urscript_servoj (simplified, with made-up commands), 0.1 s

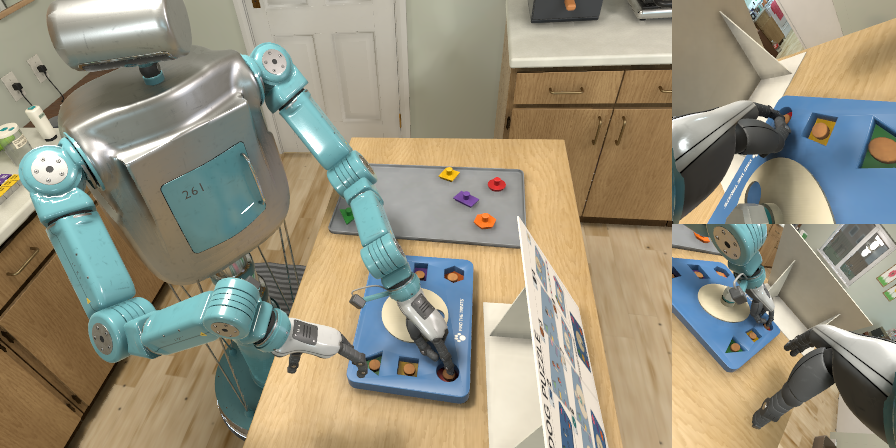R joints 47 13 -31 90 41 -84 -8, 542 -74 162, 0 0 -100, 70 71 0, 96, tips 15 -12 123, 21 106 124, 4 106 125. L joints 41 11 -39 74 6 -69 42, 588 131 29, 1 0 -100, -100 -10 -1, 0, tips 33 -78 95, 28 -110 121, 5 -41 64. Torso joints 402. Base. Camera 931 -263 883, -60 41 -68, 66 74 -14
right: servoj([0.8275, 0.2192, -0.5391, 1.5702, 0.7100, -1.4728, -0.1466])
right: rq_move(0)
right: set_thumb([0.015, -0.012, 0.123])
right: set_index([0.021, 0.106, 0.124])
right: set_middle([0.004, 0.106, 0.125])
left: servoj([0.7126, 0.1864, -0.6860, 1.2937, 0.1067, -1.2123, 0.7332])
left: rq_move(255)
left: set_thumb([0.033, -0.078, 0.095])
left: set_index([0.028, -0.110, 0.121])
left: set_middle([0.005, -0.041, 0.064])
set_torso([0.402])
set_base([0.000, 0.000, 0.0000])

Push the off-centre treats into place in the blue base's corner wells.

right: servoj([0.8283, 0.2189, -0.5391, 1.5688, 0.7102, -1.4727, -0.1471])
left: servoj([0.7176, 0.1806, -0.6875, 1.2826, 0.1116, -1.2169, 0.7284])
left: set_index([0.029, -0.110, 0.121])
set_base([0.000, 0.000, 0.0001])
